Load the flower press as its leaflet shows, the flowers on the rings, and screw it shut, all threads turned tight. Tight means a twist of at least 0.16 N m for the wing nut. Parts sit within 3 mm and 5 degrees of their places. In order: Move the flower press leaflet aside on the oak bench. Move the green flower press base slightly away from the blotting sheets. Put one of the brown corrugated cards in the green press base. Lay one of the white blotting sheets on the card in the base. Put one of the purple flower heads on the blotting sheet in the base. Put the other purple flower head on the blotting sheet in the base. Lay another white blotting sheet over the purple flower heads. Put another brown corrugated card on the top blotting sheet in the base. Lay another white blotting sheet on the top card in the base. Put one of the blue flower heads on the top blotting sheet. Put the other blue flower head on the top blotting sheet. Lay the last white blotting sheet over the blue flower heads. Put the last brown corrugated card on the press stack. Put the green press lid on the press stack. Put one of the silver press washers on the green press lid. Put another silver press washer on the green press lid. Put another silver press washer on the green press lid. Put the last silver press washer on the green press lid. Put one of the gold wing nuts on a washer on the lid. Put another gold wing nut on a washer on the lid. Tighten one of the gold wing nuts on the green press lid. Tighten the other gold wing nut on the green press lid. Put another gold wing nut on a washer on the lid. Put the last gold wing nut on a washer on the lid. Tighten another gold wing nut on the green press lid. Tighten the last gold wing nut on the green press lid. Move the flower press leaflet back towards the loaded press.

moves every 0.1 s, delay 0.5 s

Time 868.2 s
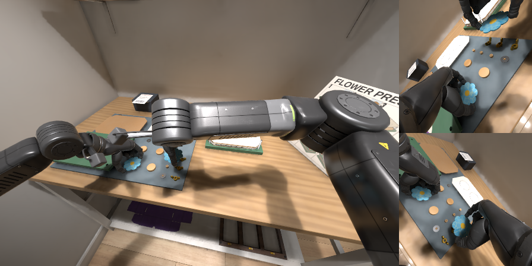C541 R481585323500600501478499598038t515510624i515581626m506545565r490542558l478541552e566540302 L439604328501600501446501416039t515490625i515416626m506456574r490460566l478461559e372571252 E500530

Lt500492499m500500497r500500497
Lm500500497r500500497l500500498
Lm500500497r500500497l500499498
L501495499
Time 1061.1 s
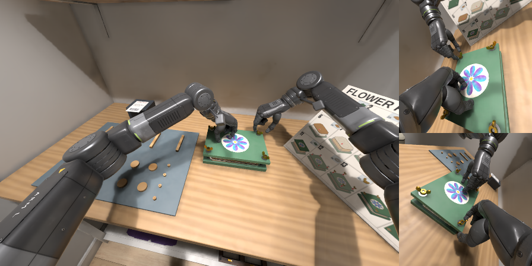C541 R568592363495600500400495506021t515522624i515572625m506544574r490540566l479539560e604557290 L527594351501600501408502462022t515479624i515428625m506457574r490460566l478461560e440565304 E500530

R497502498500512502500t501507498i502490497m500500499r500500499l500501500e515505488
R499503498500524500500t504524487i506468484m500500497r500500497l501500497
R499503498500532500500t505527485i506471483m500500497r500500497l501500497
R498503498500533500500t504520490i503480489m500500497r500500497 Lt500502500
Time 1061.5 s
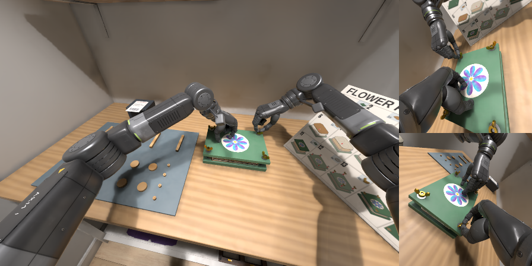C541 R566592362490600501401490506000t516542620i517555622m506544572r490540564l479539558e605558289 L527593351501600501408502462022t515479624i515428625m506457574r490460566l478461560e440565304 E500530

R498503499500534501500t504515493i502486492m500500497r500500497l500500498
R499502499500533501500t505509496i501492496m500500497r500500497l500500498
R499502500500533500500t505503499i500497499m500500497r500500497l500500498e515490481
R500502500499534500500t506500500i500501500m500500497r500501497l500501498 Lt500502500
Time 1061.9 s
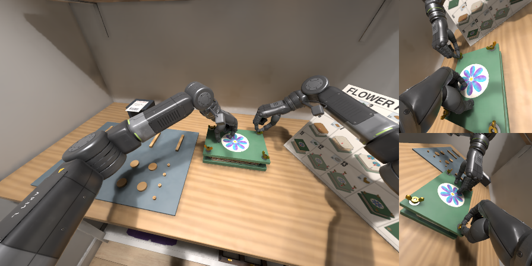C541 R566592362489599504404488526000t514541621i517554622m506544572r490540563l479539557e611559285 L527593351501600501408502462022t515479625i515428625m506457574r490460566l478461560e439565304 E500530

R500502500499534500500t506499501i499502501m500500497l500501498
R500502500500532500500t507498501i499503501m500500497r499501498l500501498
R501502500501522500500t508500501i499501500r499501499
Rt509501501i499500500m500501498l500501499
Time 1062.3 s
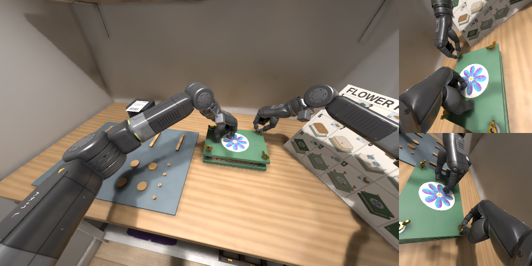C541 R565592362491599508425487564000t510541620i517553622m506544568r491540560l479539554e621558276 L527593351501600501408502462022t515479624i515428625m506457574r490460566l478461560e440565304 E500530

Rt510503500i500498499r500502499
Rt510505499i500497499 Lt500502501
Rt510504499
Ri500499499
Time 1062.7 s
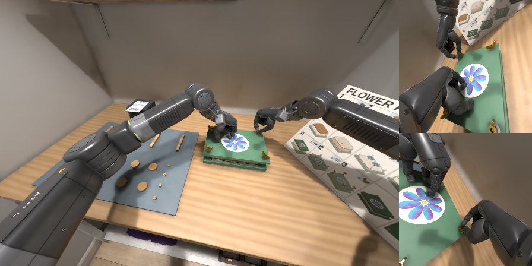C541 R565592362495599511458488590000t506541620i518552622m506544564r490541557l479541552e623554272 L527594352501600501408502462022t515479624i515428625m506457574r490460566l478461560e440565304 E500530

Rt509503500i499501500
Rt509502500i499502501
Rt509503500i499501501
hold
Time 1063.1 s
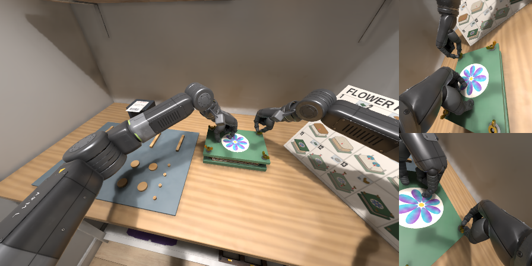C541 R565592362495599512461487591000t506541620i518550621m506545563r490543556l478541551e624554272 L527594352501600501408502462022t515479624i515428625m506457574r490460566l478461560e440565304 E500530

Rt509501500i499502501
Rt509500501i499504501
Rt509498502i498505502
Ri498506502
R501502500t510499501i499504502
hold
R501502500500499500500t510498501i499505502
R501502500500486498500t509494503i498509503m500500502r500499502l500500501 Lt500501501
R501503500501470496500t508487504i497516504m500500504r500497503l501497503
R501503500501459494500t507481505i497521505m500498508r500498508l501498505
R500502500502456494500t507480504i497523505m500499508r500499505l500499504
R499498501502465496500t506485502i497524505r500500503l500500503 L498501500
R498490501501481499500t502495500r500500502 L498492500
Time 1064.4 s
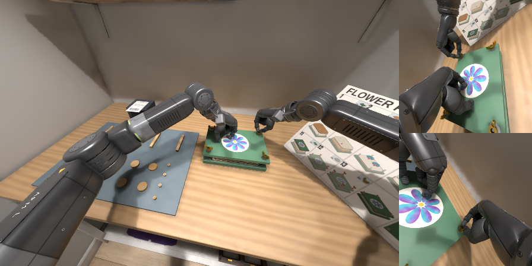C541 R565592362495599512461487591000t506542620i518550621m506545563r490543556l478541551e624554271 L527594352501600501408502462022t515479624i515428625m506457574r490460566l478461560e440565304 E500530

R492483494499497500500t500499500i500501500m500500502l500500502e498490502 L496483496500497499500
R482481484497505499500t499502500i500496499r500500502 L493475490500492499500t499500500
R470486474496510499500r500500502l500500502 L488479485501486499500t500499499
R464496470494513499500 L485489484501482499500
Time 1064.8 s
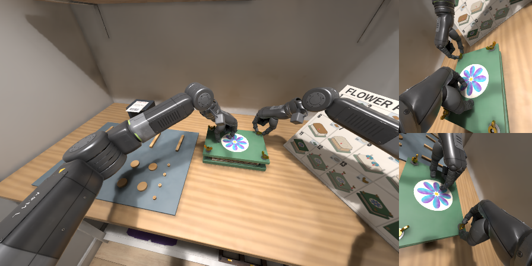C541 R566592362496599511423490563014t514525624i516566625m506543571r490540563l479539556e621557275 L527594352501600501408502462022t514479625i515428625m506457574r490460566l478461560e440565305 E500530

R465507472494512499500l501500501 L484498484500481500500
R471515478495510499500 L485500484499480500500
R481520486497506499500 L485499483500480500500e484494497
R491520493498503500500 L484499482500480500500
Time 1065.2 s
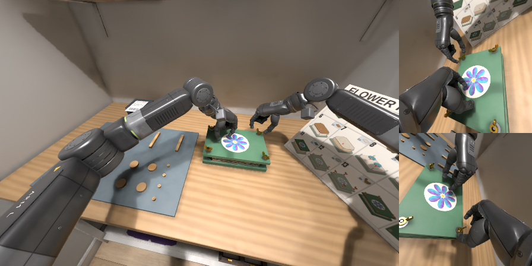C541 R562588359496599509415491552024t516520624i515574626m506543574r490540565l478539558e619554275 L526588350502600501410502457023t515480625i515428625m506457574r490460566l478461560e437563303 E500530

R498513497 L484498482500480500500
L485500483500480500500
R500506499 L485501484500480500500
L486503485500482500500
